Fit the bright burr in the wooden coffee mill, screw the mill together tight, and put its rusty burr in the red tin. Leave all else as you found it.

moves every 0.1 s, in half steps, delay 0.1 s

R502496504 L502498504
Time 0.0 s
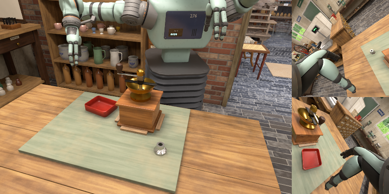C530 R438569438500600500509500400081t513490603i518589604m503590605e415539530 L552536409500600500491500600081t513510603i518411604m503410605e622487454

R502484504 L508506503500500509500
R503464501 L519520502499500521500
R504442500e495490482 L530534501498502535500
R505424502e494492476 L538548501497502547500
R504412503 L543556501499502555500
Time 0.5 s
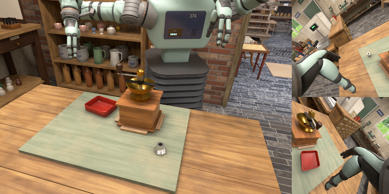C530 R438557438500600500509500400081t513490603i518589604m503590605e415537527 L556544409476597498492500600081t513510603i518411604m503410605e638497453

R502406504 L544560502498504557500
R500410504 L544562502498504557500
R501418502 L542562503498502557500
R501432502e496482466 L541562501499502559500
R501446502e496492471 L541564501497502560500
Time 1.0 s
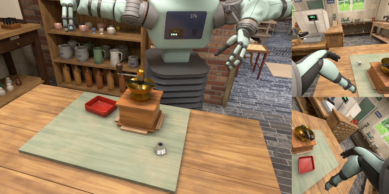C530 R438535438500600500509500400081t513490603i518589604m503590605e414529520 L566560409428570498496498600081t513510603i518411604m503410605e664525464

R501466502 L540566500496502558500
L538568501498504557500
L537566502498504557500
L536560500499502555500
L531550500499500546500
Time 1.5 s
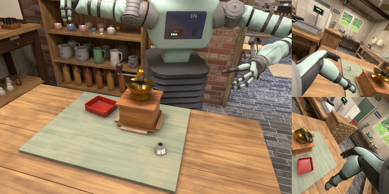C530 R438531438500600500509500400081t513490603i518589604m503590605e414528518 L576577409403524500500499600081t513510603i518411604m503410605e673556479

L522540500498500535500
L512524501497500521500
L504508500500498509500
hold
hold
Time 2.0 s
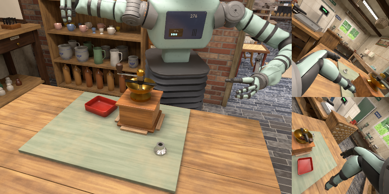C530 R438531438500600500509500400081t513490603i518589604m503590605e414528518 L579582408400507499499500600081t513510603i518411604m503410605e671567484

hold
hold
R502496504 L501496502
R503494505 L502494504
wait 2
R501496502
hold
